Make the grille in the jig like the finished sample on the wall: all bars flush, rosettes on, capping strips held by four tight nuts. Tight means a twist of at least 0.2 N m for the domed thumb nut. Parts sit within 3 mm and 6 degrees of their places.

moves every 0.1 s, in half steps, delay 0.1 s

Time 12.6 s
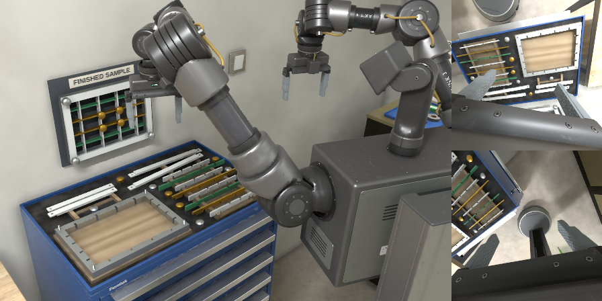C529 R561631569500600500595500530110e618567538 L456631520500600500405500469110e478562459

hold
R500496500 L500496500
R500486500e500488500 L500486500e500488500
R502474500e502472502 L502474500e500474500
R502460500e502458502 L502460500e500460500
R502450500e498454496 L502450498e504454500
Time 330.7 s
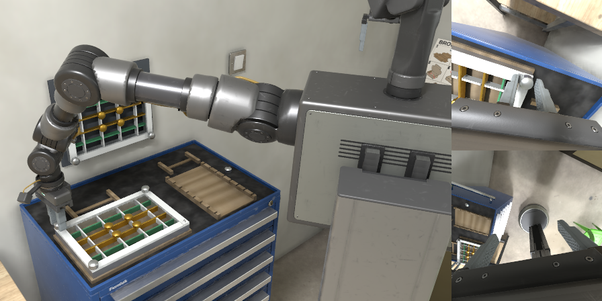C529 R608590552500600500596500473110e639527495 L389703503500600500426500568031e427585480

hold
L500500500
hold
hold
L500500500500524500500
L500500500500568500500
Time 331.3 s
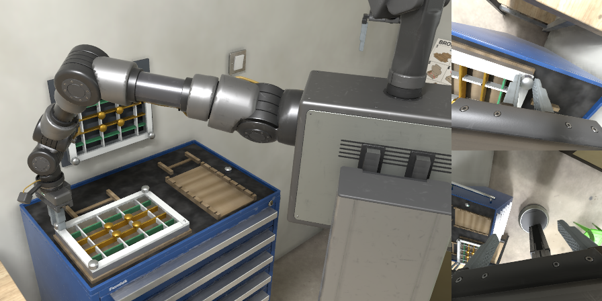C529 R608590552500600500596500473110e639527495 L389702503500600500426500567023e427584480

L500500500500602500500
L500500500498616500500
L500500500498618500500
L500500500500618500500
L500500500500620500500e503496514
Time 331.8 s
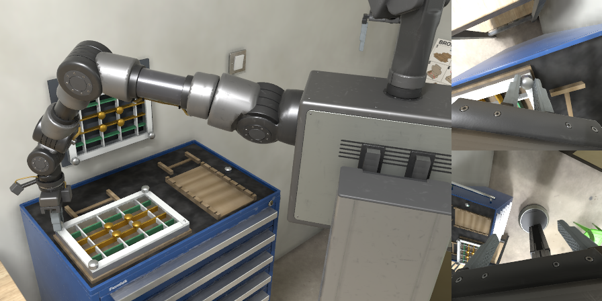C529 R608590552500600500596500473110e639527495 L389702502499600500495500600023e428583484

L500500500500618500500
L500500502500618500500
L500500502500618500500
L500500502500616500500
L500500502500616500500
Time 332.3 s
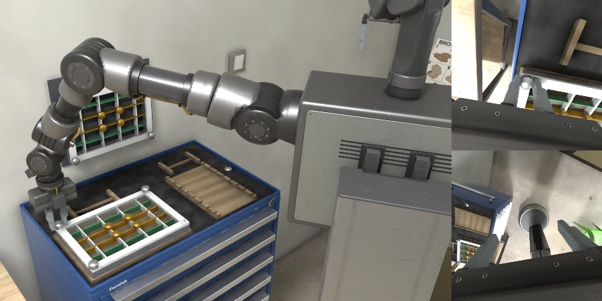C529 R608590552500600500596500473110e639527495 L389702502500600500576500565023e429582489

L500500502500618500500
L500500502500618500500
L500500502500618500500
L500498502500616500500
L500498502500618500500
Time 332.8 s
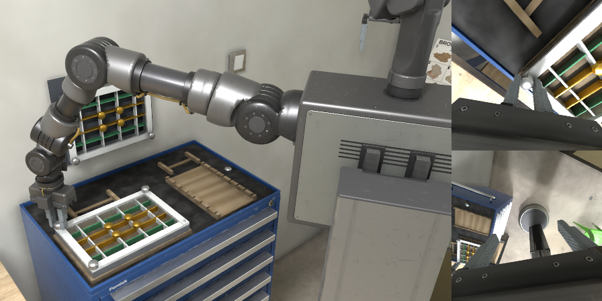C529 R608590552500600500596500473110e639527495 L389702502500600500592500461023e430582493

L500498502500618500500e503502514
L500498502500594500500
L500498502500552500500
hold
hold
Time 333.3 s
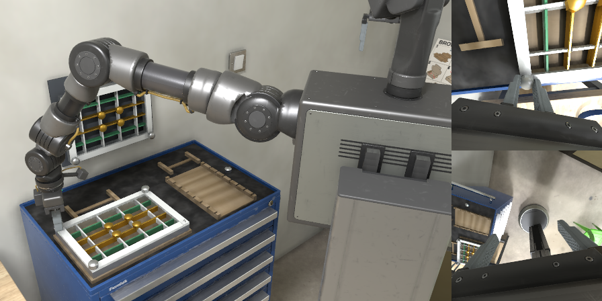C529 R608590552500600500596500473110e639527495 L389703502500600500534500406023e431582497

hold
L502498502500498500510
L502498502500498500508
hold
L500500498
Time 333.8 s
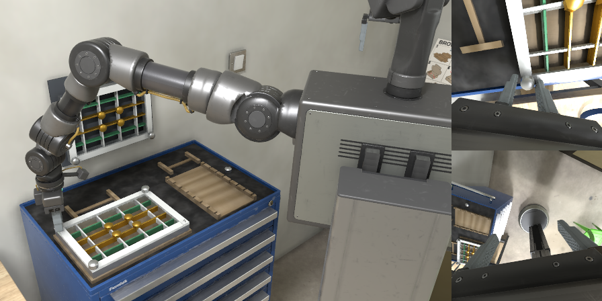C529 R608590552500600500596500473110e639527495 L389702503500600501533500406033e431582497

L500500498500474500500
L500500498500432500500
L500500498500396500500
L500500498500382500500
L500500500500380500500
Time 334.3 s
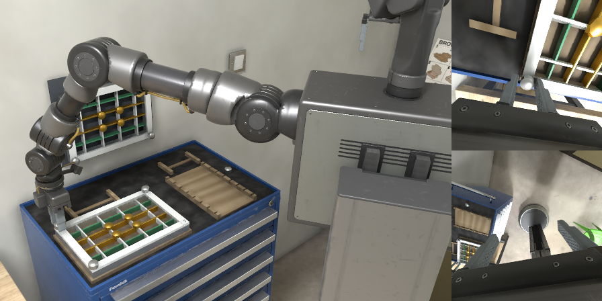C529 R608590552500600500596500473110e639527495 L389702503500600501566500425031e430582495

L502498500500380500500
L500498500500380500500
L500498500500380500500
L500500500500380500500e495500476
L500500498500380500500
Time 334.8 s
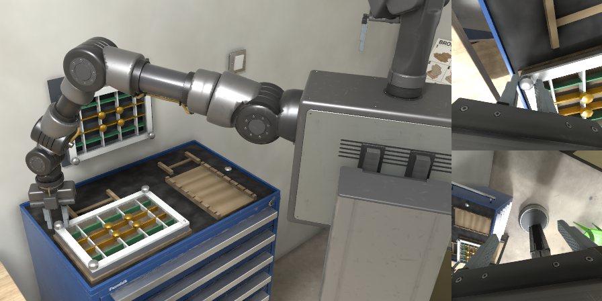C529 R608590552500600500596500473110e639527495 L389702503500600500596500529031e429582491

L502500500500380500500
L500498498498380500500
L500498500498378500500
L500498500500382502500
L500500500500382502500
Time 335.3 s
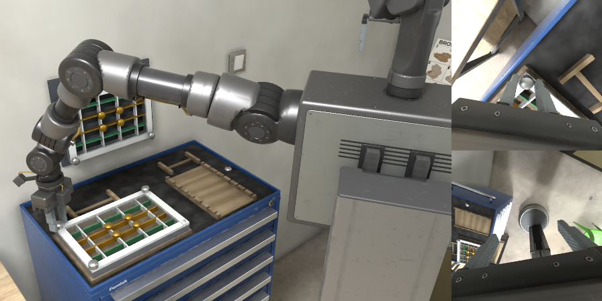C529 R608590552500600500596500473110e639527495 L389702503500600500524500597031e428583486

L500500498500380500500
L500500498500378500500
L500498500500380500500
L502498500500380500500e495510476
L502500500500382500500
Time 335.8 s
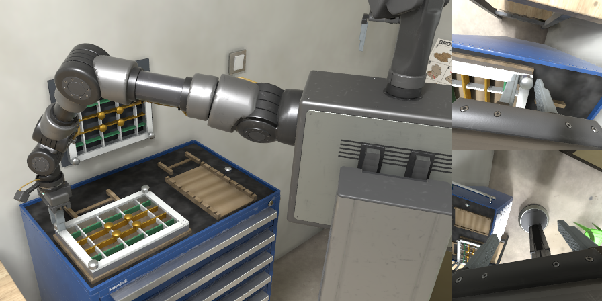C529 R608590552500600500596500473110e639527495 L389702503500600500429500571031e427584481

L502500500500406500500
L500500500500450500500
hold
L500500500500498500500
hold
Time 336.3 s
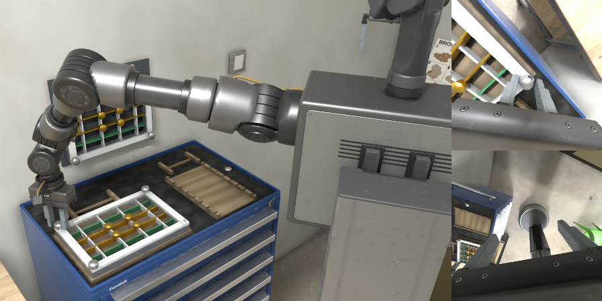C529 R608590552500600500596500473110e639527495 L389703503500600500403500524031e426586478

hold
L502498500500500500469
hold
hold
L500500498
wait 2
L500500498500508500500
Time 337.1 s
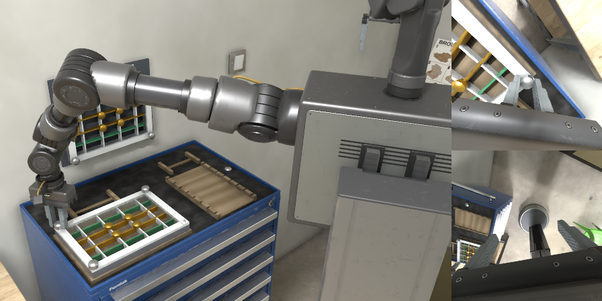C529 R608590552500600500596500473110e639527495 L389702503500600500403500524024e426586478

L500500500500544500500
L500500500500584500500
L500500500500608500500
L500500500500614500500
L498500500500614500500
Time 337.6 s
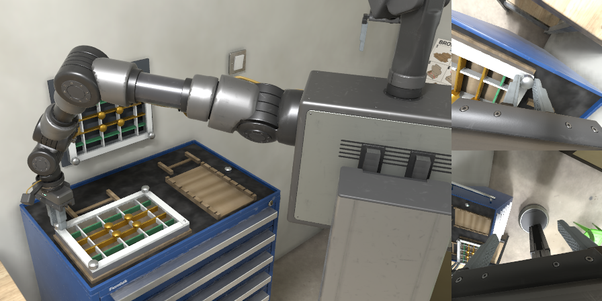C529 R608590552500600500596500473110e639527495 L389702503500600500419500558024e427585480

L498500500500614500500
L498500500500614500500
L498500500500614502500
L498500500500614502500e503494512
L498500502500616500500
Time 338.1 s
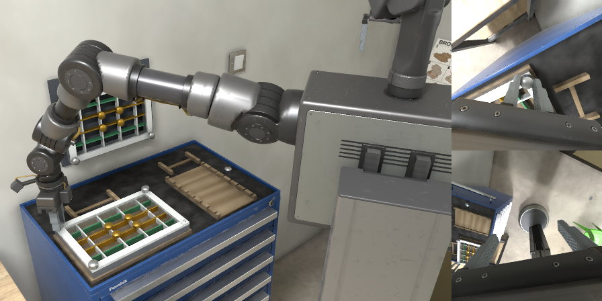C529 R608590552500600500596500473110e639527495 L389702502500600500511500599024e428583485

L498500502500614500500
L498500502500614500500
L498500502500612500500
L498500502500610500500
L500500502502586500500
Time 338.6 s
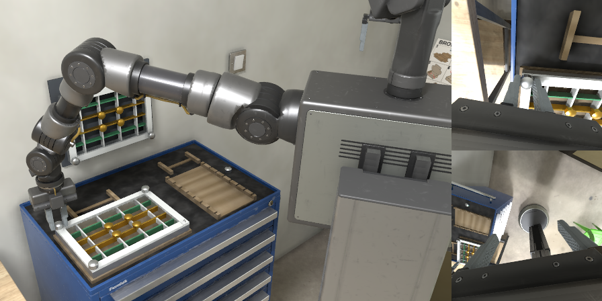C529 R608590552500600500596500473110e639527495 L389702502500600500589500546024e429582489

L500500502502562500500
L500500502500548500500
L500500502500544500500
L500500502500542500500
L500500504500542500500
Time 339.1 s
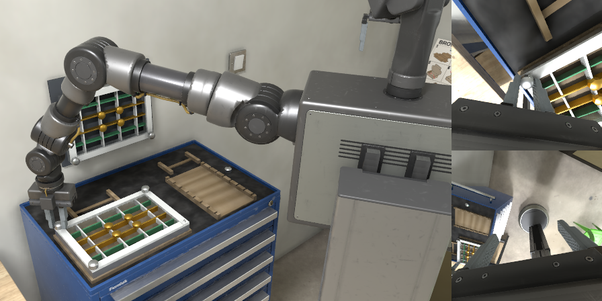C529 R608590552500600500596500473110e639527495 L389702502500600500600500491024e429582492

L500498504500544500500
L500498502502544500500
L502498502502544500500
L502498502500542500500
L502498502500534500500
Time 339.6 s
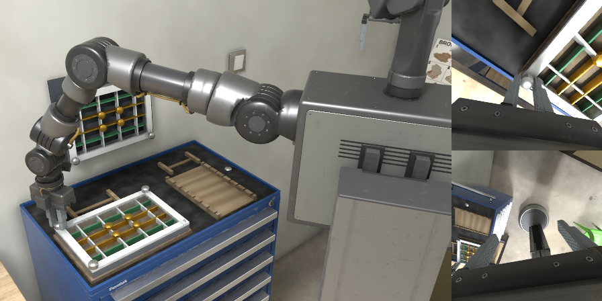C529 R608590552500600500596500473110e639527495 L389702502500600500590500456024e430582494

L502498502500524500500
L502498502500516500500
L500498502500516500500
L500498500500516500500
L500498500500516500500
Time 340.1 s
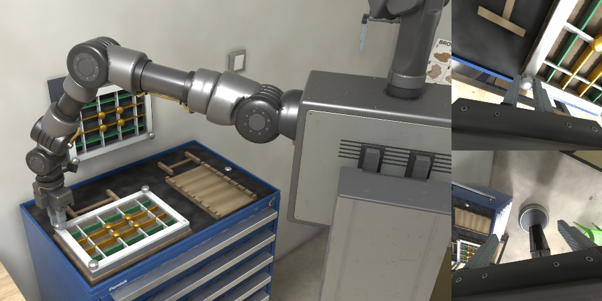C529 R608590552500600500596500473110e639527495 L389702503500600500579500439024e430582495

L500498500500514500500
L500498500500514500500
L498498500500516500500
L498498500500516500500
L498500500502516500500
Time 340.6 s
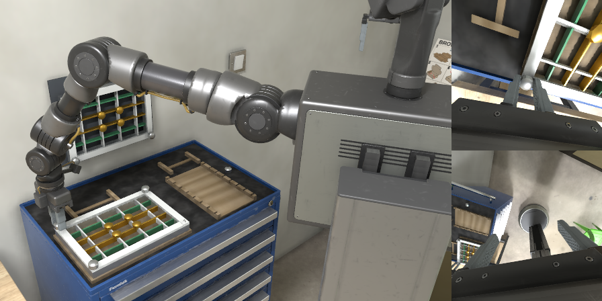C529 R608590552500600500596500473110e639527495 L389702503500600500572500430024e430582495

L500500500502516500500
L500500500500526502500
L500500500500536502500
L500500500500542500500
L500500500500542500500
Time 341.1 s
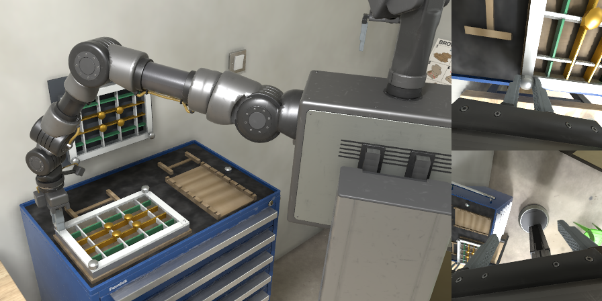C529 R608590552500600500596500473110e639527495 L389702503500600500556500417023e431582496

L500500500500528500500
L500500500500486500500
hold
hold
hold
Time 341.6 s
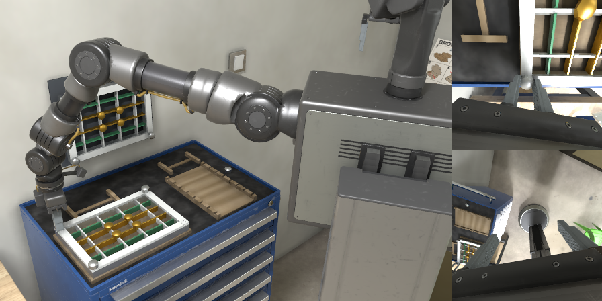C529 R608590552500600500596500473110e639527495 L389702502500600500549500413023e431582497

hold
L502500500500498500511
hold
hold
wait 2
Le497496484
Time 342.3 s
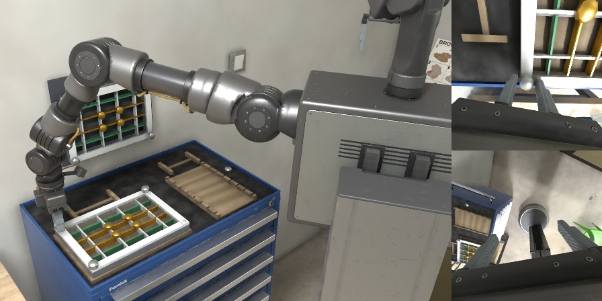C529 R608590552500600500596500473110e639527495 L389703503500600500549500413034e431582497

Le493496474
Le491498470
Le495496476
Le495498476
L500498500e493502476
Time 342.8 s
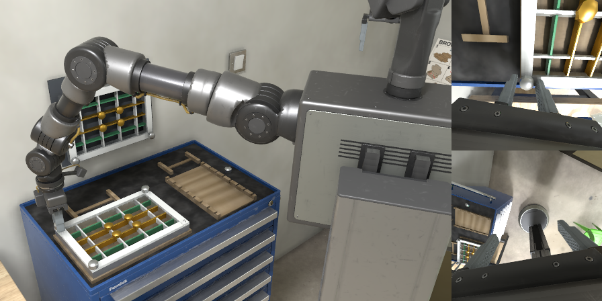C529 R608590552500600500596500473110e639527495 L389703502500600500550500413034e429582491

Le493504476
Le493506476
Le493506472
Le493508474
Le495506474
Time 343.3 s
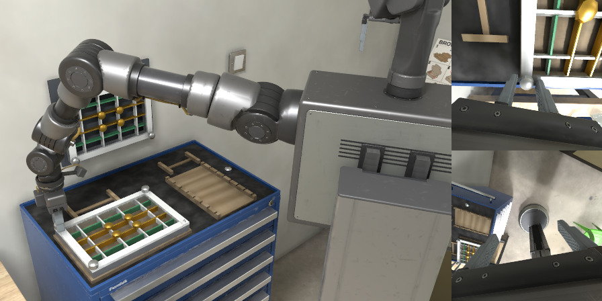C529 R608590552500600500596500473110e639527495 L389702503500600500550500413034e428583485

Le495508472
Le495510474
Le495512474
L500492500
L502482502
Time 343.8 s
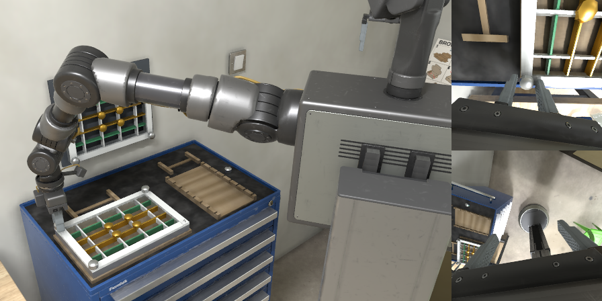C529 R608590552500600500596500473110e639527495 L389702502500600500550500413034e426585479

L508472504500498500500
L519468515500494502500
L535466527500488502500
L546466538498482502500
L562474551498474502500
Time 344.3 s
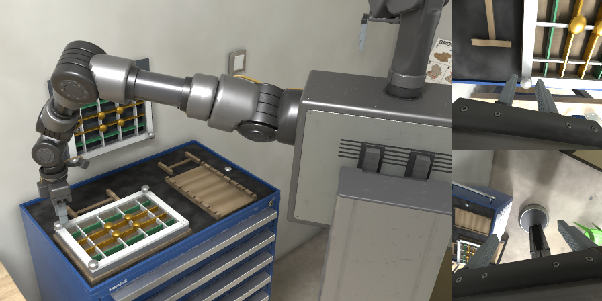C529 R608590552500600500596500473110e639527495 L391697505500600500552501414034e427581476

L574484561498470502500
L583494570498466502500
L585498572496464502500
L587500572496464502500
L585500570496464502500
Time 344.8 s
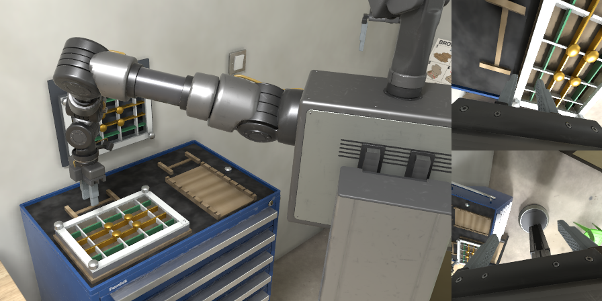C529 R608590552500600500596500473110e639527495 L410692520498600498573500432034e427580479

L589500572498464502500
L589500572496464502500
L585500570496464502500
L587502572496462502500
L587500572496464502500
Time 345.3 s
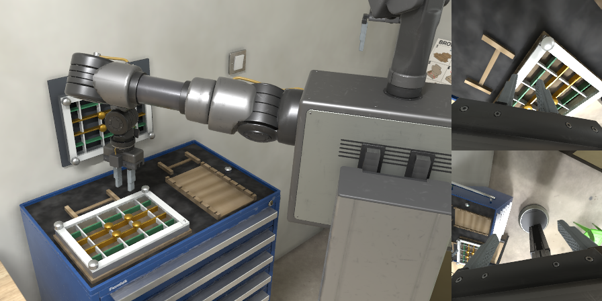C529 R608590552500600500596500473110e639527495 L431692538497600494590500457034e428591491

L587500570496464502500
L576500559496470502500
L562502549496474502500e527538561
L552502540496478500500e526516555
L556500544498476500500e530504559
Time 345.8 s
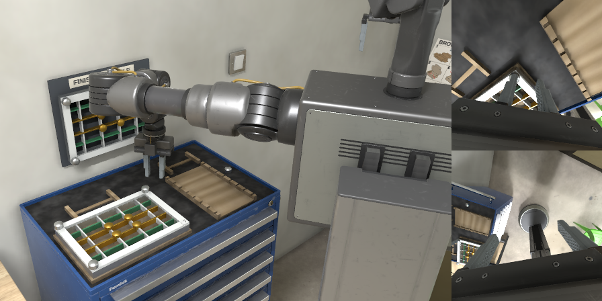C529 R608590552500600500596500473110e639527495 L450693554498599490599500484034e434605507

L568498555496472500500e541500574
L581498565496468500500e552494586
L589498574496464500500e562490591
L591500572496464500500e566490587
L591500572496464500500e573482581
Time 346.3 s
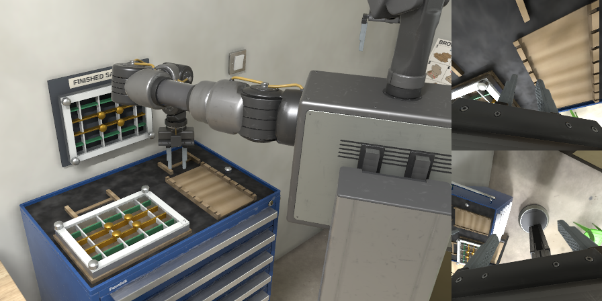C529 R608590552500600500596500473110e639527495 L467692568501599486600500509034e444605526

L589500570496464500500e579478581
L587498570496462500500e585474576
L587502568496462498500e587476570
L585508566498464498500e584490560
L580516559498466498500
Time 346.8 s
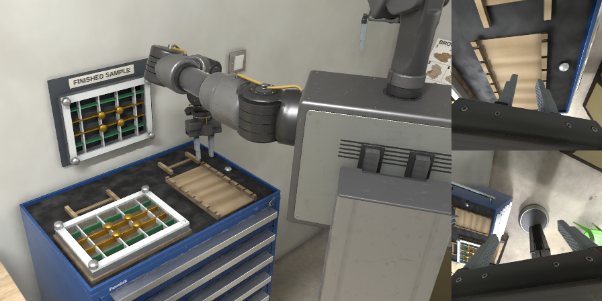C529 R608590552500600500596500473110e639527495 L489693585507598484592501540034e464600545

L566528545498470498500
L553536532498472498500
L537540520498478498500
L524538509498484500500
L514530501500490500500
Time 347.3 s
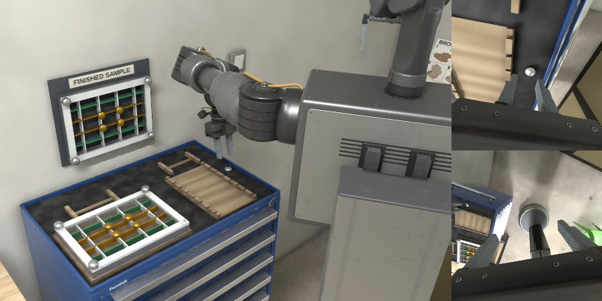C529 R608590552500600500596500473110e639527496 L504699596512598484578500562034e480605554

L508520498
L502510498
hold
hold
hold
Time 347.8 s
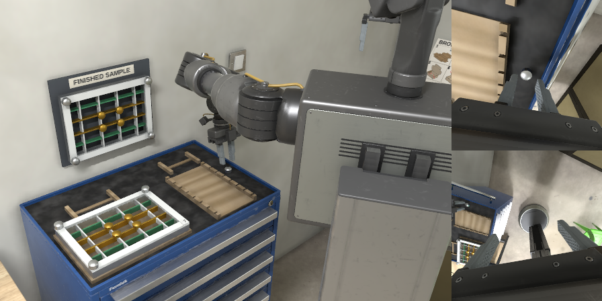C529 R608590552500600500596500473110e639527496 L506704597513598484576501565034e482608555

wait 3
L502506498
L502512496
L502520494
L504522494
L504526492
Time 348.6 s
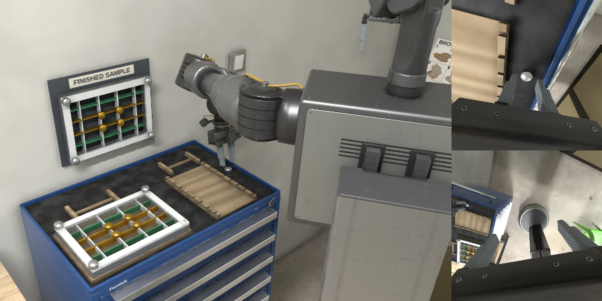C529 R608590552500600500596500473110e639527496 L506706596513598484576500565034e482610554

L504524494
L504520496
L504514498
L502506498
hold
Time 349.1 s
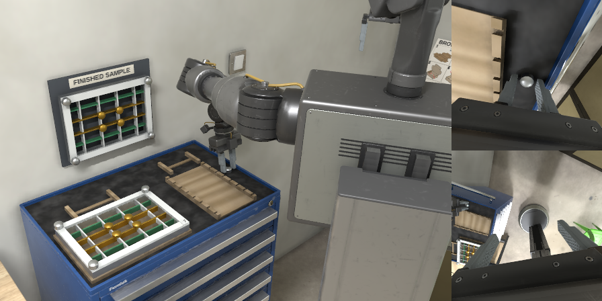C529 R608590552500600500596500473110e639527496 L507711595513598484576501565034e483613554

hold
hold
hold
L500500500500500500466
hold
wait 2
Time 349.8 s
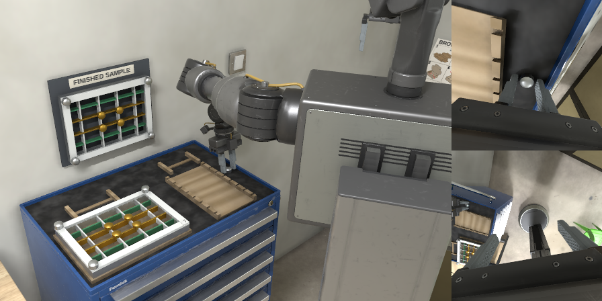C529 R608590552500600500596500473110e639527496 L507712595513598484576500565026e483613554

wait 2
L500496500
L498486502
L496472502
L490458494
L485450483
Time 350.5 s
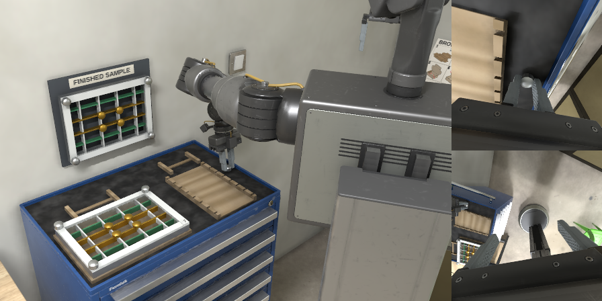C529 R608590552500600500596500473110e639527496 L507709595513598484576500565023e482612554

L477444467
L474446449
L467458429
L464474412
L462486400
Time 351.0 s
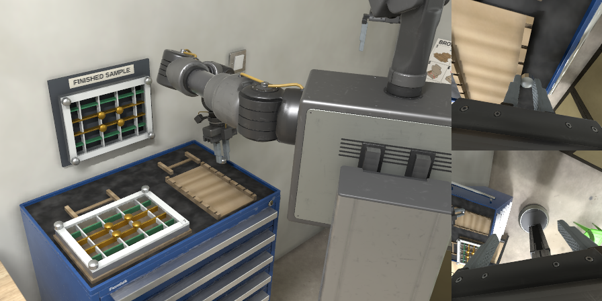C529 R608590552500600500596500473110e639527496 L501697586513598485576500565023e467604547

L464494396
L462500392e425496429
L462500392e431492427
L464498394
L464498394
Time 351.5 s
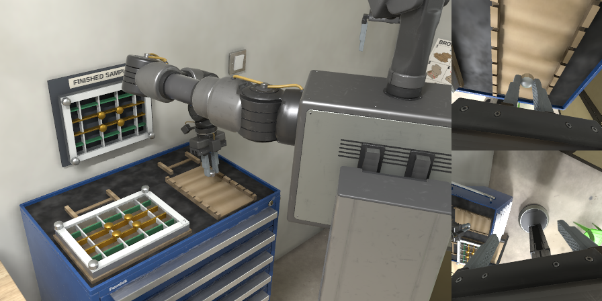C529 R608590552500600500596500473110e639527496 L492696560513598485576500565023e447603529

L464500394
L462500394
L462500396
L464500394
L466504400
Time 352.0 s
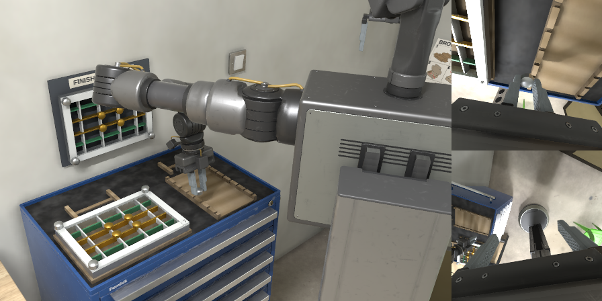C529 R608590552500600500596500473110e639527496 L483696534513598485576500565023e434602508

L470508409
L475510425e481496427
L480508441e485500439
L486508459
L489508476
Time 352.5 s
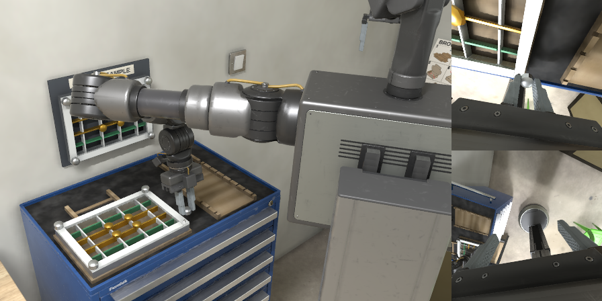C529 R608590552500600500596500473110e639527495 L476698514513598484576500565023e427601489

L495506488
hold
hold
L502500500
hold
hold
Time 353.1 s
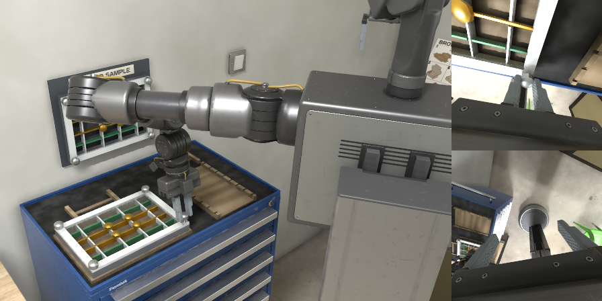C529 R608590552500600500596500473110e639527495 L475699510513598484576501565023e427601486

hold
L500500500500500498500
L502500500498500496500
L502504498
L502508500498500498500
L500512500
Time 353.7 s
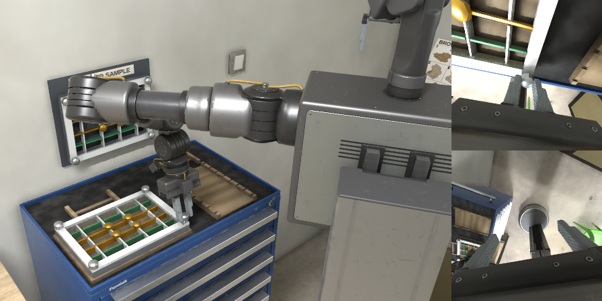C529 R608590552500600500596500473110e639527495 L475699510515597483576500565023e427601486

L500512500
L500510498
L500500500
hold
hold
